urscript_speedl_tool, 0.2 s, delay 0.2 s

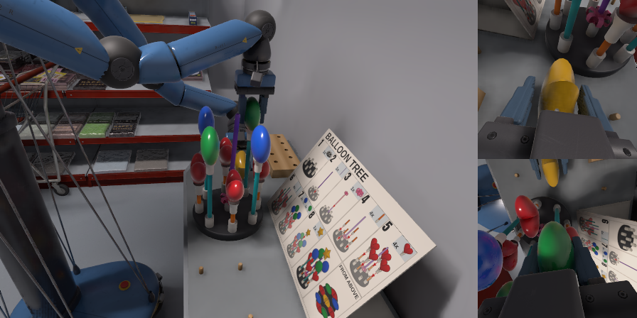R 52 325 732, 0 100 0, 99 0 15, 42. L 40 559 842, 13 58 -81, -99 0 -15, 63. Base. Camera 622, 3 53 85, 100 -6 0

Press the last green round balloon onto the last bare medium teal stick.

speedl(in_tool([0.001, -0.004, 0.024, 0.00, 0.00, 0.00]), a=5) # right
rq_move(159) # right
speedl(in_tool([0.000, 0.000, 0.000, 0.00, 0.00, 0.00]), a=5) # left
rq_move(85) # left
set_base([0.000, 0.000, 0.00])
